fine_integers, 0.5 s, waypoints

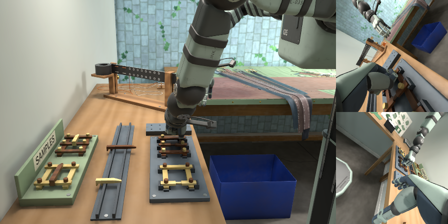R 327 -208 68, -1 0 -100, 36 93 -1, 81, tips 13 -10 103, 18 89 104, 3 90 105, -11 90 102. L 441 58 21, 11 -16 -98, -7 98 -17, 0, tips 29 -58 81, 18 -36 53, 4 -34 54, -8 -32 49. Base. Camera 440 859 399, 3 -94 -34, -100 -3 1
32703,-20760,6801,-5663,-30790,76,8060,1253,-1036,10329,1775,8899,10427,331,8963,10528,-1055,8990,10218,44093,5766,2056,-1251,30205,-2550,0,2905,-5806,8111,1767,-3600,5331,431,-3405,5358,-817,-3160,4914,0,0,0

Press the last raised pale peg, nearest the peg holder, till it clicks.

32803,-20815,6766,-5662,-30782,73,8060,1251,-1032,10330,1776,8896,10428,329,8961,10529,-1056,8988,10219,44054,5887,3346,-1256,30200,-2287,0,2792,-4711,9326,1762,-3546,5344,435,-3423,5366,-813,-3157,4962,3,1,1
